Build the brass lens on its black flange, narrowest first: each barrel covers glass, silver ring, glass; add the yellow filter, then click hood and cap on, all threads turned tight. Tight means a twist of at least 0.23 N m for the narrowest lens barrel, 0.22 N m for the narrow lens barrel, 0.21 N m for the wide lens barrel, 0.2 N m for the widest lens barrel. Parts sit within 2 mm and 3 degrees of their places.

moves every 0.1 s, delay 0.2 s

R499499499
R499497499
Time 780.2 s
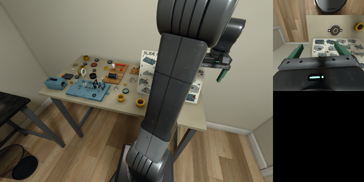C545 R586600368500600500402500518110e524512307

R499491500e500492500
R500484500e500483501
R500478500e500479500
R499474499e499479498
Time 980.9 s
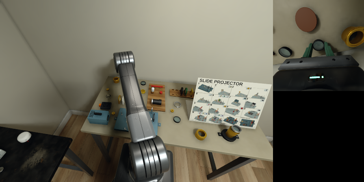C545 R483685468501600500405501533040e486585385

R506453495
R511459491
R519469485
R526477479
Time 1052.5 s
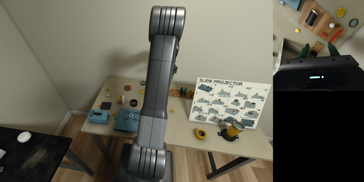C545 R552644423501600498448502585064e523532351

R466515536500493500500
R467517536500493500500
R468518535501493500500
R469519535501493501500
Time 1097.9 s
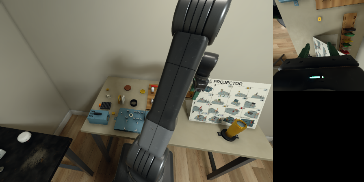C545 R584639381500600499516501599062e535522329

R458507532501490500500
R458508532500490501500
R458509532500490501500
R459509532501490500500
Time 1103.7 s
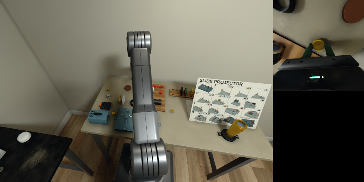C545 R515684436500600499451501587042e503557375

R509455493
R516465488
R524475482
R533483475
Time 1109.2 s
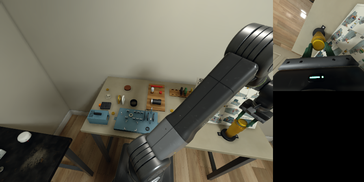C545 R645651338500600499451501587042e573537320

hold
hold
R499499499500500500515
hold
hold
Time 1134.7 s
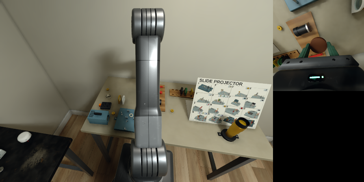C545 R527658417500600500408500539059e509534355

R544491470
R544492470
R545492470
R545491470
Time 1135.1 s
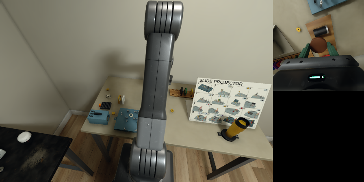C545 R547654404500600500408500539059e519529347

R544491470
R544491469
R544491470
R544491470
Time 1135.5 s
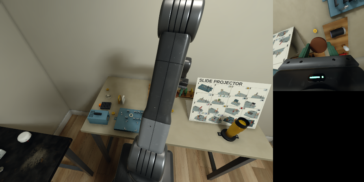C545 R567651391500600500408500538059e529525339

R544492470
R544492470
R544491470
R544491470
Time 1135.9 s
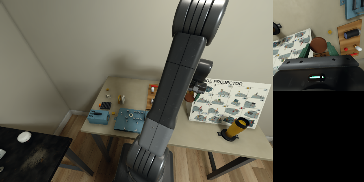C545 R587647378500600500408500539059e537524333

R543491470
R543491470
R544491470499500499500
R544492470
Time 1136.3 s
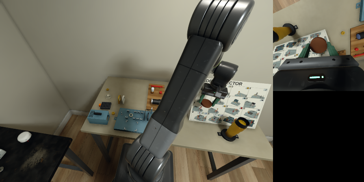C545 R607643364500600500408500538059e546524327

R543491470
R543491470
R543492471
R541493472
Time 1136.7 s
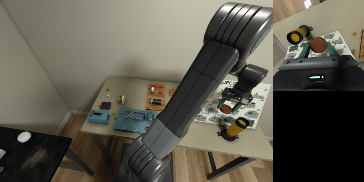C545 R626640351500600499408501538059e556526322

R536496475
R524502483
R512507491
R503505496
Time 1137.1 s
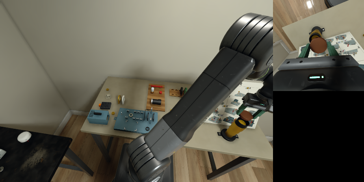C545 R644638340500600499408501538059e566531318

R500501499
hold
hold
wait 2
R497500500
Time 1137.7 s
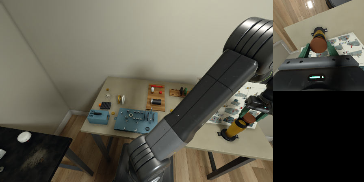C545 R646640338501600499408501538059e569533317

hold
R498499500
hold
hold
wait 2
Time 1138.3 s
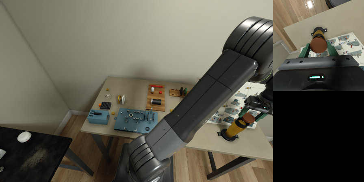C545 R645640339501600499408501538059e569532318

hold
R499503499
R498508499
R498513499
R498515499
R499513499
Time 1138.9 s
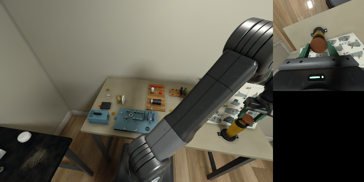C545 R645643338501600499408501538059e569533318

R499509499
R499506500
R499504500
R499502500
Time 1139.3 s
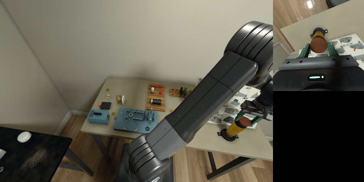C545 R645648338501600499408501538059e572535319

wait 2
R499501499
R499503499
R499504499
R499505499
R499507499
R498508499
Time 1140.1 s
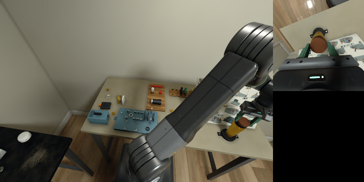C545 R645649338501600499408501538059e573536319

R499508500
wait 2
R499504500
R499501500
R499499500
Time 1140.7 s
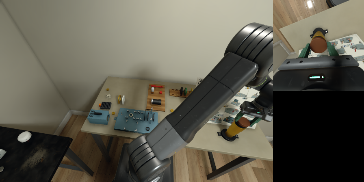C545 R646650339501600499408501538059e573536320

R499497499
hold
hold
R499498500
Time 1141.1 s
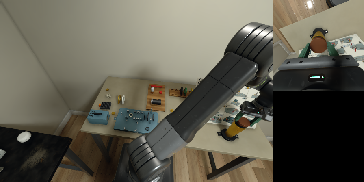C545 R645650338501600499408501538059e572536319

R499499500
hold
hold
R499500499500500500514
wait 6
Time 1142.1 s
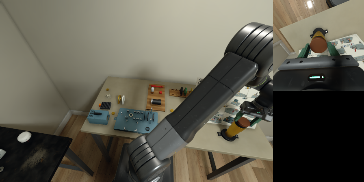C545 R645650338501600499408501538073e572536319

hold
R498491500500500500517
R499482500
R499469500
R499460499
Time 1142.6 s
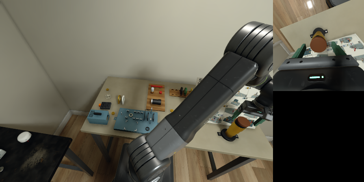C545 R645647338501600499408501538090e572535319

R498456499
R499457499
R499467499
R499479500
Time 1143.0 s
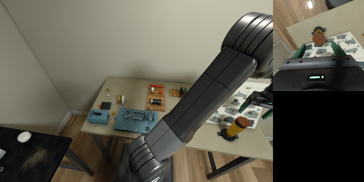C545 R645630338501600499408501538090e566530316

R499489500
hold
hold
hold
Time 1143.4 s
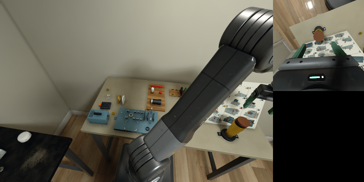C545 R645622338501600499408501538090e563527314

hold
hold
hold
hold
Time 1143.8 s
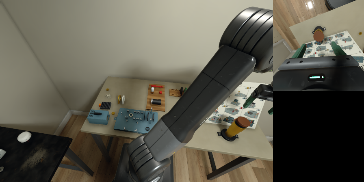C545 R645622338501600499408501538090e563527314

hold
hold
hold
hold
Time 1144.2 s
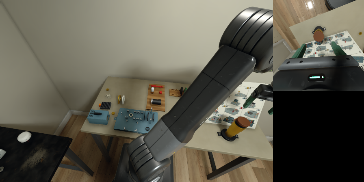C545 R645622338501600499408501538090e563527314

done
